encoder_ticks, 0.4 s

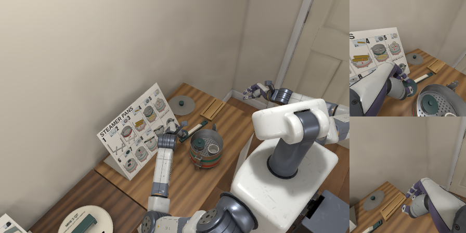R joints -53 61 35 115 31 -25 104, 459 -501 202, 62 44 -64, 58 -82 0, 10, tips 15 29 125, 15 64 125, 7 44 74, -10 40 66, -21 39 60. L joints 36 12 -49 95 38 -56 51, 539 -113 171, -16 -62 -77, -97 25 0, 1, tips 16 -34 124, 16 -57 125, 6 -45 65, -10 -42 58, -22 -41 53. Torso joints 850. Base. Camera -30 459 1233, 48 -44 -76, -70 -71 -3
1443,2743,2452,3361,2396,1760,3231,10,15,29,125,15,64,125,7,44,74,-10,40,66,-21,39,60,2453,2190,1489,3129,2479,1407,2632,1,16,-34,124,16,-57,125,6,-45,65,-10,-42,58,-22,-41,53,850,0,0,2048

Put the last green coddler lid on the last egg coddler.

1443,2743,2452,3361,2395,1761,3231,10,15,29,125,16,65,126,7,43,74,-10,40,67,-21,39,60,2458,2178,1429,3181,2592,1383,2526,0,17,-44,121,17,-46,122,6,-45,63,-10,-43,56,-21,-42,51,850,0,0,2048
